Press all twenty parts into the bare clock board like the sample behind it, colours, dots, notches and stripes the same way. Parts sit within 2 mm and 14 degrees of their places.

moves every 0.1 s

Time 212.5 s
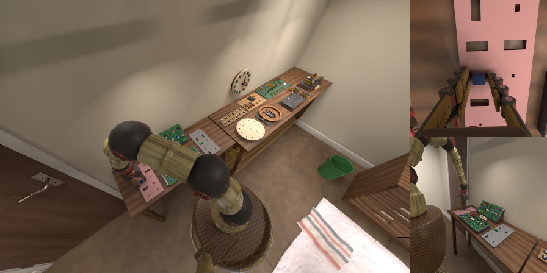C554 R393731325500600500579500562033e451577301

hold
hold
hold
hold
hold
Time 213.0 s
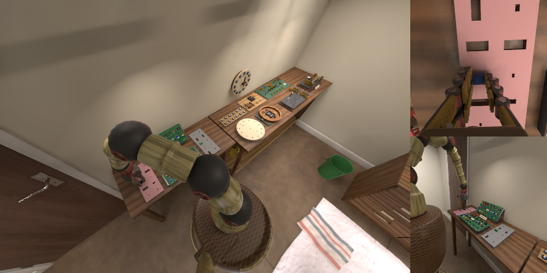C554 R393731325500600500579500562021e451577301

hold
hold
hold
R501498500500500500490
hold
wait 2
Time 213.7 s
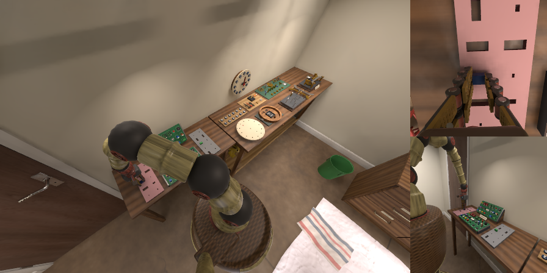C554 R393730325500600500579500562020e451577301

hold
hold
hold
R502494500
R502487500
R505478501
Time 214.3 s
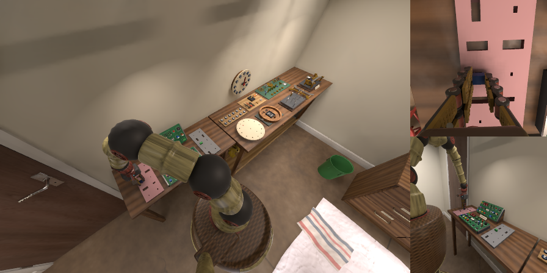C554 R393727325500600500579500562020e453575301

R512472503
R525471509
R539475514
R549485517
R553493519
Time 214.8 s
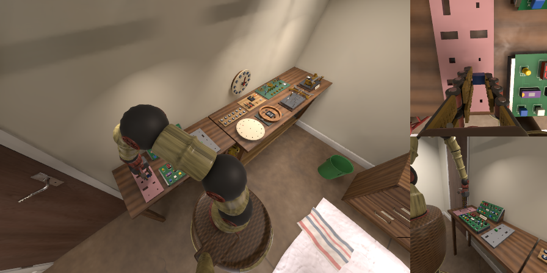C554 R410717331499600500579501562020e465564302

R554498519
R554499519
R555499520
R556499520
R555498520
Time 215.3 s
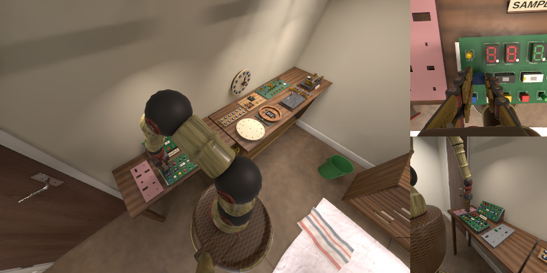C554 R438717341499600499579501562020e479558307

R555498519
R555499519
R555499520
R555499520
R555500520
